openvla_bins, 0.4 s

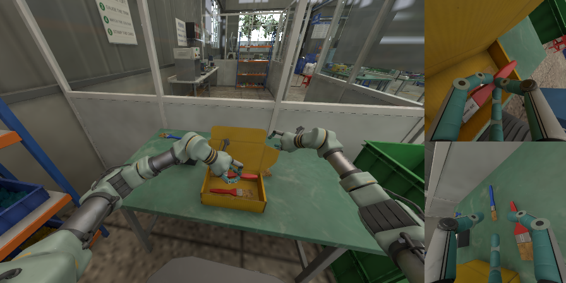R 314 11 743, -36 8 93, 27 96 3, 48, tips 0 -31 147, 28 17 147, -28 16 146. L 106 136 586, 71 52 48, 71 -49 -51, 8, tips 0 7 142, 14 -5 145, -14 -4 145. Base. Camera 560, 0 -84 -54

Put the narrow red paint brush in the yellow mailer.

114 151 147 130 137 138 86 128 128 128 128 128 128 128 128 128 128 128 128 128 128 128 0 128 128 128 128 128 128 128 128 128 128 128 128
